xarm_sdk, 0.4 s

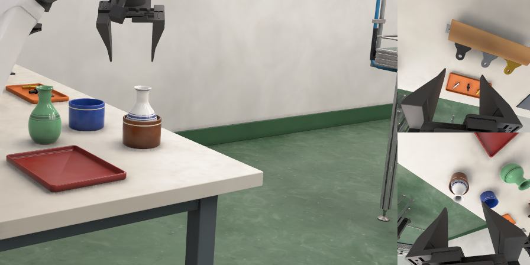R 463 -180 185, 20 19 -96, -79 61 -4, 75. L 400 292 125, -2 -3 -100, -1 100 -3, 75. Camera -266 -1203 374, 64 72 -26, 76 -65 5
right.set_servo_cartesian([463.1, -179.9, 184.5, -177.5, 15.9, -126.8])
right.set_gripper_position(850)
left.set_servo_cartesian([400.3, 291.6, 125.0, -178.5, -0.9, -179.5])
left.set_gripper_position(850)

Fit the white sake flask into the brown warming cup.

finish()
